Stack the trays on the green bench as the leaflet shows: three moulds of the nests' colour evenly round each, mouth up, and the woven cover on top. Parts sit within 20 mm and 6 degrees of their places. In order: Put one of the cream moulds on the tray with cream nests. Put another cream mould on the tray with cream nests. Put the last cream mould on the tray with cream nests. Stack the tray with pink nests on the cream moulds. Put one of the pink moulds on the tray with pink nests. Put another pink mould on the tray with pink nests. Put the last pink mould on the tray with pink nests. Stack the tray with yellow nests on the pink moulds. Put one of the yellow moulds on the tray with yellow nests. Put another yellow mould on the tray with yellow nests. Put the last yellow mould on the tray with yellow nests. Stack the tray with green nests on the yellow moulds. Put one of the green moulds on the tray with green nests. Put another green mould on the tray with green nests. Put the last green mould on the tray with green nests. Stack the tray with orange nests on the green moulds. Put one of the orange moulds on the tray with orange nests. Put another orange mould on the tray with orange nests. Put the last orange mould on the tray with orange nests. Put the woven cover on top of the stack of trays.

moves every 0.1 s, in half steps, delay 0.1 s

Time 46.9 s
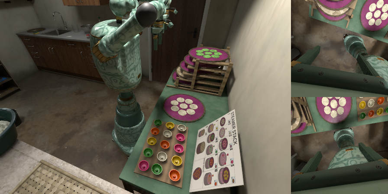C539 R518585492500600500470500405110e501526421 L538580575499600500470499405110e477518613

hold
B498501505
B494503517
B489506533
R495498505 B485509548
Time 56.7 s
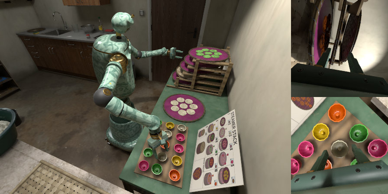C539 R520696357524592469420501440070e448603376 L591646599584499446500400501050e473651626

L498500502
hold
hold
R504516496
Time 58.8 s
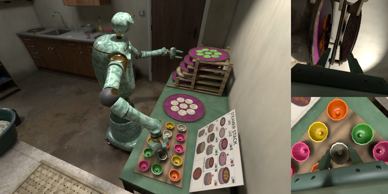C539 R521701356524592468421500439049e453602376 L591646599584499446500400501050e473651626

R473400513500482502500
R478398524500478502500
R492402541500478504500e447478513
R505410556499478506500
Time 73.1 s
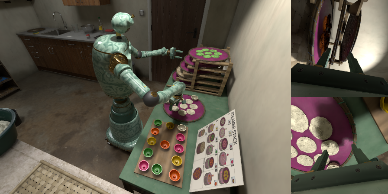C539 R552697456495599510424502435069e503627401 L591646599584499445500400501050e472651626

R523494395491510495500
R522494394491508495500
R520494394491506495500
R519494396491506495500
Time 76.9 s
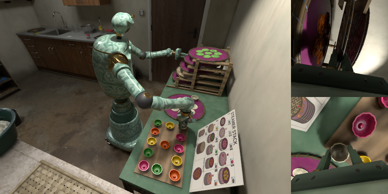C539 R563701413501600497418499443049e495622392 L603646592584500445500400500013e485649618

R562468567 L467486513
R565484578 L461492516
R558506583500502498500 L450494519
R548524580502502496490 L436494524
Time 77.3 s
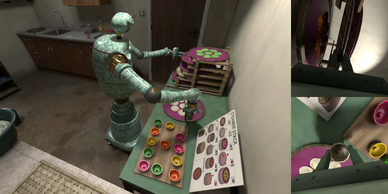C539 R576695428500600497417498444051e507622403 L596644595584498446499400501013e479651623

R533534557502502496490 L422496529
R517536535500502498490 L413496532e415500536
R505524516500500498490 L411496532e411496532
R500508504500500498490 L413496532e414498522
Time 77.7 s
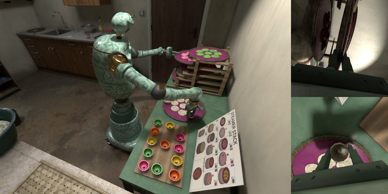C539 R582702440500600497416499445050e515627415 L579644602584498446498400501013e463651631

R500500498500500498490 L417496532498498498500e417502514
R500500498500500498490 L420496529
L422498527500498496500
R498498500 L422498527
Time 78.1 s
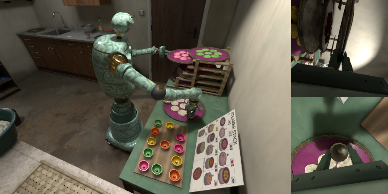C539 R582703440502600497416500445049e515628416 L561644608585498447499400501013e445649635

L420498525498498496500
L416500524
L409502516
L406506505498500496500e415516454
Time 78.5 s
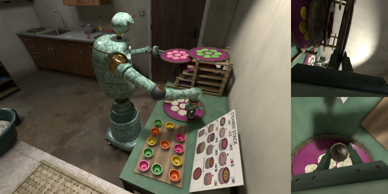C539 R582703440502600497416500445049e515628416 L543644614585498447499400501013e428649634

L408512478498506496500e424524441
L414516456498512496500e434522442
L431518444498514496500e449514452
L449518442498514496500e464510463
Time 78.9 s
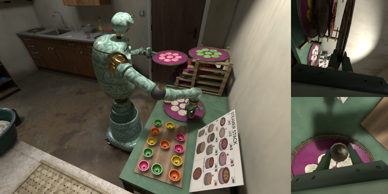C539 R582703440502600497416500445049e515627416 L524647608582499442499400501013e411651625

L465514451498512496500e480508474
L477510464496510498500e486508481
L488504479
L495498492
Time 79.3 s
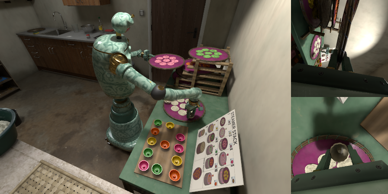C539 R582703440502600497416500445049e515627416 L518650599576498436499400501013e405651620

hold
L498496500497500494500
hold
hold
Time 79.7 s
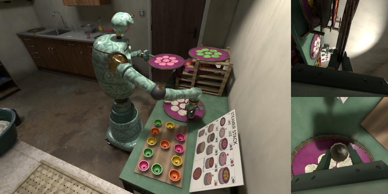C539 R582703440502600497416500445049e515627416 L517650599576498436498400501013e405651619

hold
hold
hold
L500496498496500496500
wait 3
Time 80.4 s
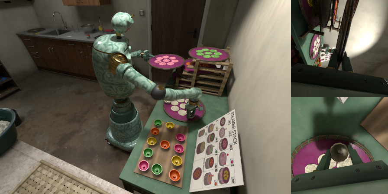C539 R582703440502600497416500445049e515627416 L518650598577497436498400502013e405652619

R500510498
R500520496
R500518496
R500510498500500500521
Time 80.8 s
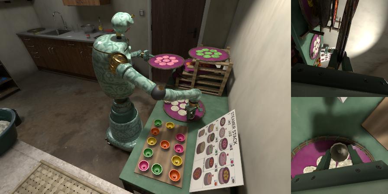C539 R582706439501600497416500445049e515628417 L518650598577497436498400502013e405652619

hold
hold
hold
R500496498 L496496498
R500476500 L491500489498504496500
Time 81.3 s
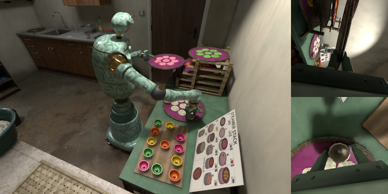C539 R582706439501600497416499445070e515629417 L518650598577497436498400502013e405652619

R496456496 L485504473498508496500
R486458481498500500500 L480510456498510496500
R474472460496500502500 L473514442498514496500
R458472438494500505500e467486447 L469520425498520498500
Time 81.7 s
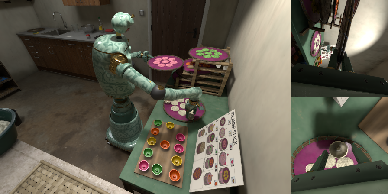C539 R581700437502600496416499445070e514626413 L515652593573497432498400502013e404652617

R445468423492500505500 L468524413498522498500
R434466416490500503500 L469528404498522496500
R428466416490500503500 L473530402498524496500
R424468419492500501500 L479534402498522498500
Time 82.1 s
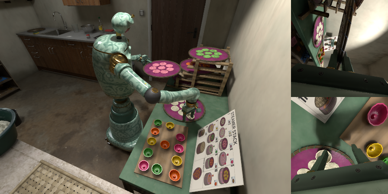C539 R570694422500600490416495445070e505621400 L509657575562497421498400502013e403654614

R422472421492502499500 L485538403496520498500
R418476421494502497500 L493540404496516496500
R419478423493502495500 L502546407496512498500
R419480425493502495500 L510550411496508498500
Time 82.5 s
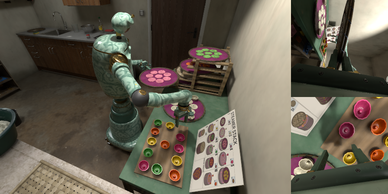C539 R554688405501599485416493446070e488613386 L506666554549497413498400502013e407660610

R417482427493504495500 L520554416
R415484427495504492500 L533556425498498498500
R415484427495504492500 L544558430498494498500
R415486427495504490500 L554554435496490498500
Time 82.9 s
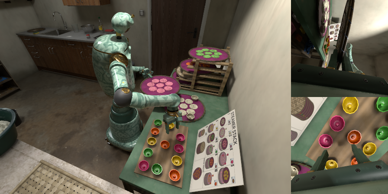C539 R537684388507598480414495448070e468603378 L510678536547497412498400502013e414668599

R415490429495504490500 L563548440496486498500
R413492430495504490500 L560538448496486498500
R415492427495504490500e421454509 L552528457496488498500e534516435
R415496429495506490500e425462515 L539516466496492498500e528510451
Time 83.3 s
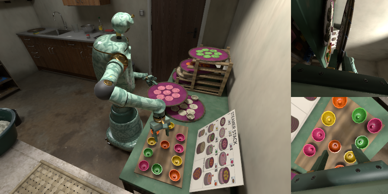C539 R519682373513596476413500451070e449590377 L522689523555497416498400502013e423675583

R417502427495506490500e435468516 L528508473496496498500e521506468
R417510425493506493500e447476515 L515502487496498498500e512504481
R423520425491504495500e461490512 Le503502492
R442540433492504497500
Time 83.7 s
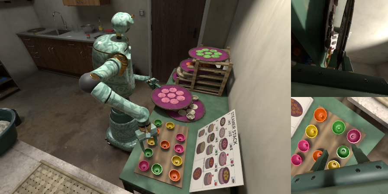C539 R501683356519594471411504455070e435583380 L529692517558497419498400502013e428676576

R463558443492504501500 L500496500
R489560463492502503500
R505550484494502505500
R508528497
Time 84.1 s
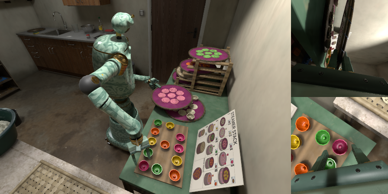C539 R492694344519592466410502456070e436588379 L529692517558497419498400502013e428676576

R504510500498500500500
hold
hold
R500498502
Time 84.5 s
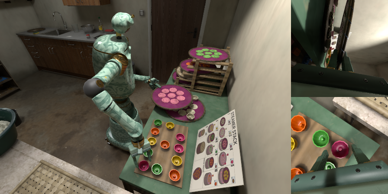C539 R493698344518592464410500457070e439590378 L529692517558497419498400502013e428676576

hold
R500502500 L510496495
R500508498 L529498483498500498500
R500514498 L549500469
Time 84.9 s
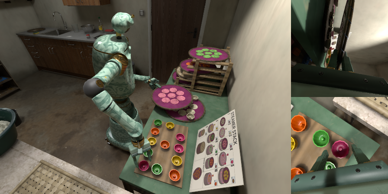C539 R493698344518592464410500457070e439590378 L529692517558497419498400502013e429677576

R502518496 L567498460498500500500e566506470
R502520496 L574498455500500500500e573502465
R500520498 L576500455500500500500e577498465
R498516498 L565506462500500500500e567494468
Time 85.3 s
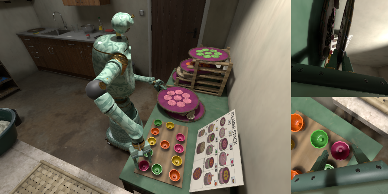C539 R494701343518592464410500456070e442593377 L543693509559500419500400500013e442678571

R500514500 L546514472500500502500e552494479
R498512500 L527516485500500500500e533494493
R498508500 L512512495500500500500e516496497
R498504502 L502506500e504498498
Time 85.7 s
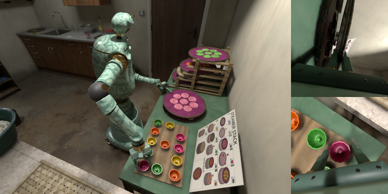C539 R494705343518592464410500456070e444595377 L553696502558503419502400498013e454677567

Le500500496
R500500502
hold
R500500500500500500470 L500496500502500500515
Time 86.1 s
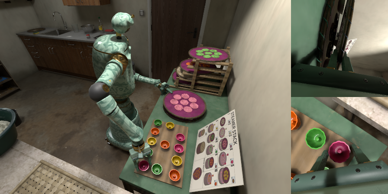C539 R494706343518592464410500456070e444595377 L554697502558504419503400497013e455677567

hold
hold
L498500500
R498486500500500500490 L498500500498500500514
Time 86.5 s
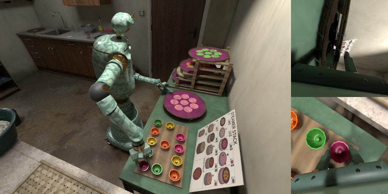C539 R494706343518592464410500456051e445595377 L554697502558505419503400496029e455677567

R496464500500498500490
R495438507500494500490 L500498502500500500516
R496416518500490502490e449454515
R509410535502484502500e450450519 L493500509
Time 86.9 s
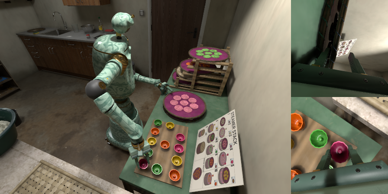C539 R493699343518592465411500455049e440590378 L554697502558504419503400497059e455677567

R531416555504480502500e467454517 L484500520
R549434572504478502500e489470509 L475500532
R562452581504478502500 L470500543
R568468582504478502500 L464500549500500498500
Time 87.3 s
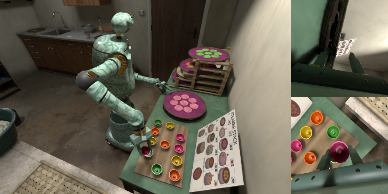C539 R499681354522593469418500443049e433581381 L551697506558505419503400497059e452677570

R574478586504480504500 L461498554
R576486585504480504500 L460498566500496496500
R576490585504480502500e549534485 L459498582499490492500
R574494584504482502500 L463500596497484490500
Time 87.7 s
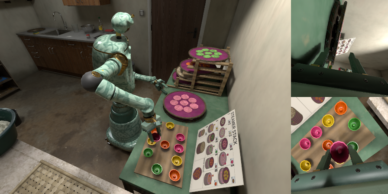C539 R514676372524594475427500431049e440583379 L543697518560504420502400496059e442677578

R576496583504482502500 L469504601495480492500
R576498583504482502500 L481508604493476495500
R576500583504482502500 L492510609492474497500
R576502583504482502500 L506508610494474499500
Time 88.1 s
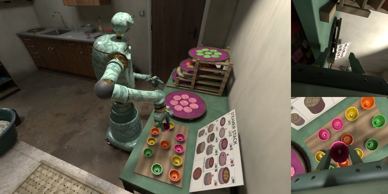C539 R530675391525595481437501422049e454592376 L536698539570499429497400498059e429676582

R578504583504484502500 L520504609494474499500
R578504583504484502500 L534500607496472496500
R578504583504482500500 L544494604498470496500
R576506581504482500500e583546532 L550492602498468498500
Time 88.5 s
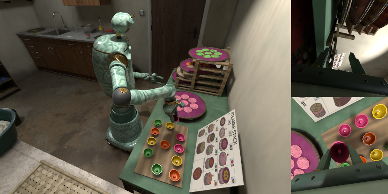C539 R546676409525596488448503415049e471606378 L540699563583496444496400502059e428676584

R574508582504484502500 L551490600498466500500
R576506581504484502500 L550490590500464502500
R576508583506484499500 L549492578501466506500
R576510583506486499500 L545494556501472508500
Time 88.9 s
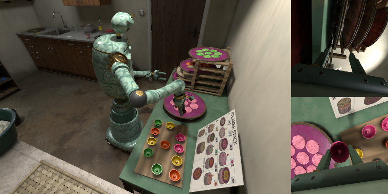C539 R563677427525597494459505409049e490615387 L550697584593495465495400501059e434677583

R576512581504486500500 L543496532501480506500
R574512582504486500500 L533496513500488504500
R574514584506486497500
R570520586506486497500 L502498502
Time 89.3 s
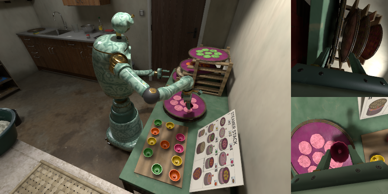C539 R579680445524597500469508405049e506621401 L559697592598499479499400500059e439677583

R564526586506486495500e555508579
R557528591501486490500e547506578
R547530594497486486500e541504579
R541528597493484485500e538506585
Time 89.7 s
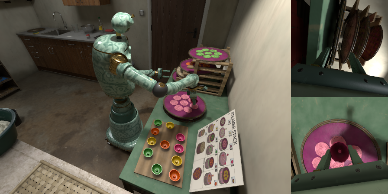C539 R593685464527596505479511403049e519623419 L559697592598500480500400500059e439677583

R541524599489480485500e535498593
R541520595489478485500e531500600
R538520589489480487500e521498602
R531518571491484491500e512498591
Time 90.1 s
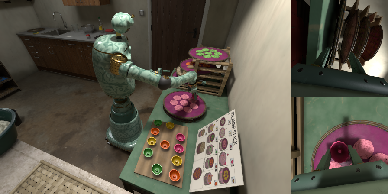C539 R601690485535594503494505400049e526623439 L559697592598500480500400500059e439677583

R521514548493490493500
R510510525497494494500
hold
R500502500500500500500
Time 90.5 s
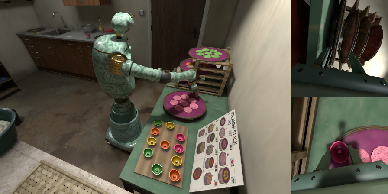C539 R606693497540592501503500400049e528623454 L559697592598500480500400500059e439677583

R500500498
hold
hold
hold
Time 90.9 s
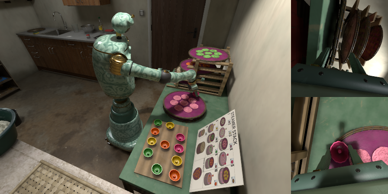C539 R606694497540592501503500400049e528623455 L559697592598500480500400500059e439677583

hold
hold
R500500498
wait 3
R498510502
R498520504
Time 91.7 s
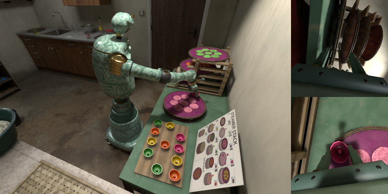C539 R606694497540592501503500400049e528624455 L559697592598500480500400500059e439677583

R498518504
R500508502500500500521
R500508500
hold
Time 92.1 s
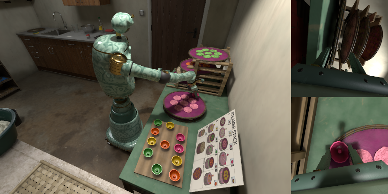C539 R606697497540592501502500400060e527625457 L559697592598500480500400500059e439677583

hold
R498496500
R498476500
R499456494
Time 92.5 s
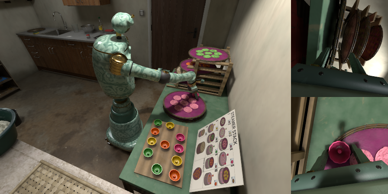C539 R606697498540592501503500400070e527625457 L559697592598500480500400500059e439677583

R494456474502506504500
R487470451505512510500
R483484423509518515500
R477492404512524519500
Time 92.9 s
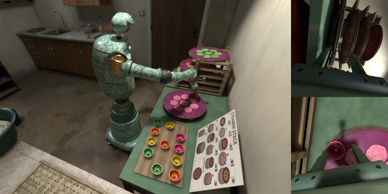C539 R605689492537593501498502400070e528621449 L559697592598500480500400500059e439677583

R472498394512528517500
R468502392511528515500
R466506393511526515500
R466508395511524513500
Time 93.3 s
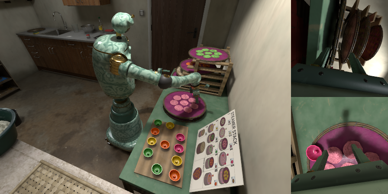C539 R600689471526596503479509403070e525619431 L559697592598500480500400500059e439677583

R464510397511524511500
R462512397509524509500
R462512397509524509500e458508438
R458512397507522509500
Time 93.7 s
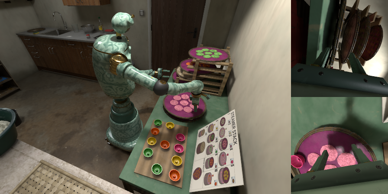C539 R593691448519598507461514409070e518619415 L559697592598500480500400500059e439677583

R457510400507522507500
R457510402505522508500
R455512400503522508500
R453510400503520506500
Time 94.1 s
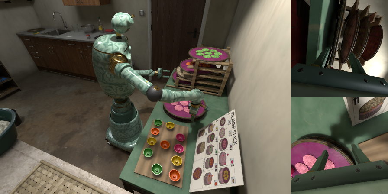C539 R584694426515599509445515418070e508620402 L559697592598500480500400500059e439677583

R447508402501520506500
R445504405499520506500
R443504405499520508500
R441502405499518508500
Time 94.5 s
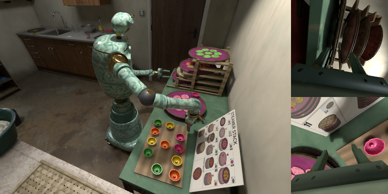C539 R573696405511599507433513427070e498618393 L559697592598500480500400500059e439677583

R435500408497518508500
R432496412497518510500
R428494416495516513500
R431496424495514512500
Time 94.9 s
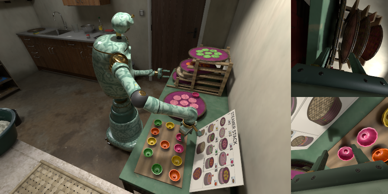C539 R560696385506600505423508437070e489615386 L559697592598500480500400500059e439677583

R447504443497510508500
R462510461497508506500
R480508482498504504500
R493502495
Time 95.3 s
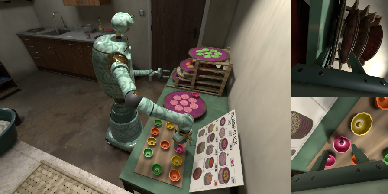C539 R548697372499600502418501443070e483613383 L559697592598500480500400500059e439677583

hold
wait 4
R500500502
hold
hold
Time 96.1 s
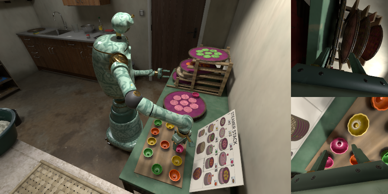C539 R548698371499600502417500444070e483613383 L559697592598500480500400500059e439677583

R500498500
R500500500
R500514500
R498528498
R498534498
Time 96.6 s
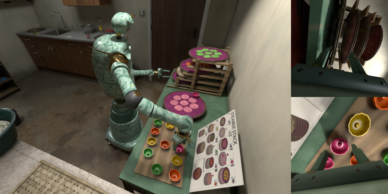C539 R548700371499600502417500444070e483614383 L559697592598500480500400500059e439677583

R500530500
R500522500
R500512500
R500504500
